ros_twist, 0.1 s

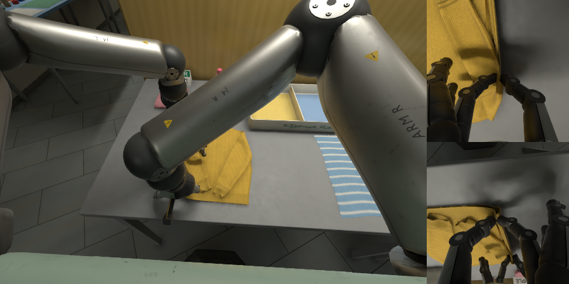R 345 109 32, 23 1 -97, 1 100 2, 0, tips 0 -12 145, 23 82 144, 0 5 148, -23 82 144. L 500 134 41, -17 -1 -99, 0 100 -1, 0, tips 0 12 146, 23 -78 145, 0 -6 148, -23 -77 145. Base. Head 3 52. Camera 130 5 559, 61 3 -79, 5 -100 0

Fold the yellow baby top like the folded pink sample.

right_twist: {linear: {x: -0.013, y: 0.007, z: 0.020}, angular: {x: 0.00, y: 0.00, z: 0.00}}
right_gripper: {position: 0.000}
right_thumb: {thumb_x: 0.000, thumb_y: 0.000, thumb_z: 0.000}
right_index: {index_x: 0.000, index_y: 0.000, index_z: 0.000}
right_middle: {middle_x: 0.000, middle_y: 0.000, middle_z: 0.000}
right_ring: {ring_x: 0.000, ring_y: 0.000, ring_z: 0.000}
left_twist: {linear: {x: 0.000, y: 0.000, z: 0.000}, angular: {x: 0.00, y: 0.00, z: 0.00}}
left_gripper: {position: 0.000}
left_thumb: {thumb_x: 0.000, thumb_y: 0.000, thumb_z: 0.000}
left_index: {index_x: 0.000, index_y: 0.000, index_z: 0.000}
left_middle: {middle_x: 0.000, middle_y: 0.000, middle_z: 0.000}
left_ring: {ring_x: 0.000, ring_y: 0.000, ring_z: 0.000}
cmd_vel: {linear: {x: 0.000, y: 0.000}, angular: {z: 0.00}}
head: {pan: 0.00, tilt: 0.00}
